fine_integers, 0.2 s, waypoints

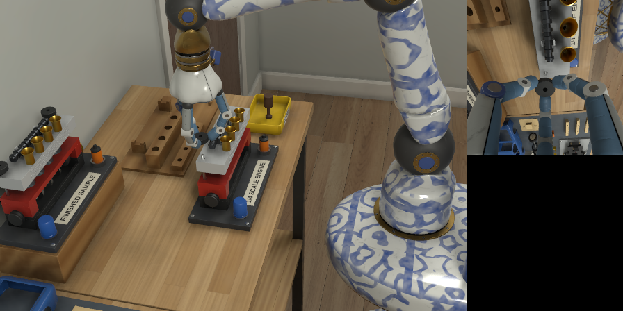R 460 119 182, 0 0 -100, -82 58 0, 24, tips 0 -20 146, 17 10 145, -18 10 145. Base. Camera 105 1057 872, 24 -77 -60, -96 -26 -5
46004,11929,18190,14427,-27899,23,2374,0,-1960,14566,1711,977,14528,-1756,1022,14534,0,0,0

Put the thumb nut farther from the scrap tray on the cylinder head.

46014,11961,18151,14441,-27887,-3,896,0,-1395,14352,1036,558,14220,-1045,605,14222,1,3,0
